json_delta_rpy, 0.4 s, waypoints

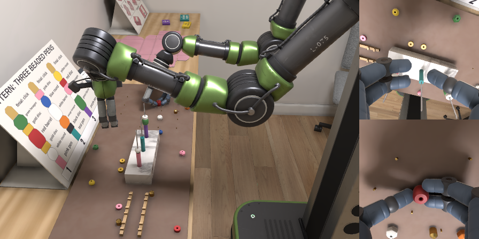R 565 -173 14, 1 2 -100, -71 -71 -2, 9, tips 0 -14 129, 12 12 131, -12 12 131. L 647 159 170, -2 1 -100, 20 -98 -2, 19, tips 0 19 130, 12 -18 131, -12 -17 131. Base. Camera 423 858 666, 5 -82 -57, -100 -6 0

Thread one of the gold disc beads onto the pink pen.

{"right": {"position": {"x": -0.2, "y": 0.2, "z": -0.2}, "grip": 0.00, "thumb": {"thumb_x": 0.0, "thumb_y": 2.9, "thumb_z": -1.2}, "index": {"index_x": 0.0, "index_y": -2.6, "index_z": -1.1}, "middle": {"middle_x": 0.0, "middle_y": -2.9, "middle_z": -0.9}}, "left": {"position": {"x": -14.8, "y": 19.4, "z": -108.7}, "rotation": {"roll": -4.4, "pitch": -1.7, "yaw": -23.3}, "thumb": {"thumb_x": 0.0, "thumb_y": -0.1, "thumb_z": 0.2}, "index": {"index_x": 0.0, "index_y": -0.1, "index_z": -0.1}, "middle": {"middle_x": 0.0, "middle_y": 0.1, "middle_z": -0.3}}, "base": {"forward": 0.1, "left": 0.2, "turn_left": 0.0}}
